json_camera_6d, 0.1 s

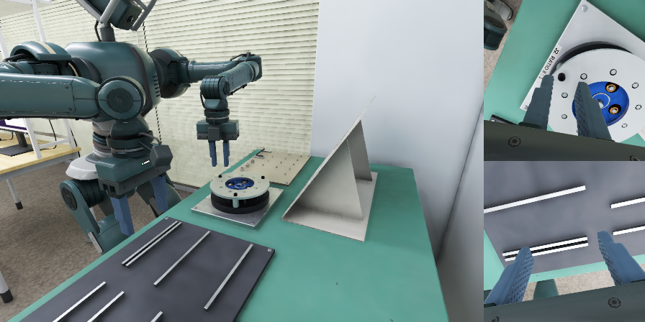R -174 98 465, 3 93 36, -46 33 -82, 71. L -63 3 750, 4 93 36, 99 3 -17, 25. Base. Camera 363, -3 -94 -35
{"right": {"position": [-0.174, 0.098, 0.465], "rotation": [0.889, 0.140, -0.436, -0.457, 0.335, -0.824], "gripper": 0.071}, "left": {"position": [-0.063, 0.003, 0.750], "rotation": [0.168, -0.358, 0.919, 0.985, 0.028, -0.169], "gripper": 0.025}, "base": [0.000, 0.000, 0.000]}

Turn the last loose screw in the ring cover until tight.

{"right": {"position": [-0.174, 0.098, 0.466], "rotation": [0.889, 0.140, -0.436, -0.457, 0.335, -0.824], "gripper": 0.071}, "left": {"position": [-0.047, -0.031, 0.768], "rotation": [-0.131, -0.351, 0.927, 0.991, -0.077, 0.111], "gripper": 0.044}, "base": [0.000, 0.000, 0.000]}
